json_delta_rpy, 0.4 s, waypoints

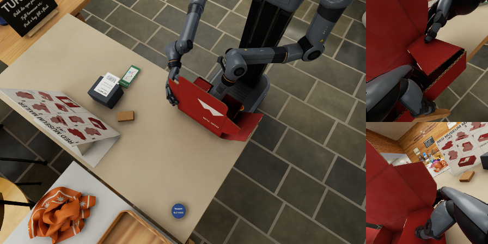R 568 -75 891, 19 91 -37, 97 -22 -6, 65, tips 20 11 124, 27 90 125, 6 94 125, -18 104 122. L 458 39 823, -15 1 -99, -98 14 15, 39, tips 17 -19 124, 26 -73 125, 6 -75 124, -15 -76 121. Base. Camera 930 246 1821, -26 -24 -93, -61 79 -4

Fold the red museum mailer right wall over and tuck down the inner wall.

{"right": {"position": {"x": -0.9, "y": 4.1, "z": -2.2}, "rotation": {"roll": -0.8, "pitch": -0.3, "yaw": 0.2}, "grip": 0.64, "thumb": {"thumb_x": -3.3, "thumb_y": 1.3, "thumb_z": 0.6}, "index": {"index_x": 0.0, "index_y": -2.8, "index_z": 0.1}, "middle": {"middle_x": 0.0, "middle_y": -4.9, "middle_z": 0.0}, "ring": {"ring_x": -0.1, "ring_y": 1.8, "ring_z": -0.1}}, "left": {"position": {"x": -3.7, "y": 1.3, "z": -11.1}, "rotation": {"roll": 0.7, "pitch": 1.6, "yaw": -0.1}, "grip": 0.44, "thumb": {"thumb_x": 0.5, "thumb_y": -0.9, "thumb_z": 0.1}, "index": {"index_x": 0.9, "index_y": -6.4, "index_z": 0.6}, "middle": {"middle_x": 0.0, "middle_y": -0.9, "middle_z": 0.2}, "ring": {"ring_x": -0.1, "ring_y": -0.1, "ring_z": 0.0}}}
